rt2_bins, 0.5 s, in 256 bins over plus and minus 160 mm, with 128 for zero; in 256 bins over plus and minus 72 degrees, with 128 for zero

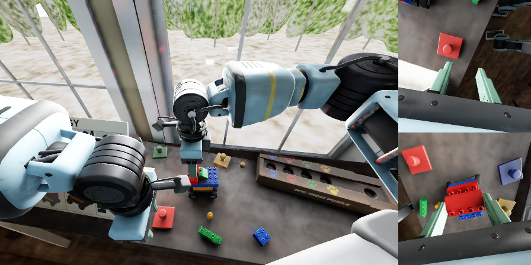R 458 -67 933, 0 0 -100, 97 -26 0, 62. L 340 62 914, 0 0 -100, -97 24 0, 43. Base. Camera 204 -20 1291, 72 -18 -67, -25 -97 0

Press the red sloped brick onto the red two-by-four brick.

0 128 129 125 127 128 129 132 128 128 128 128 128 128 154 128 128 128
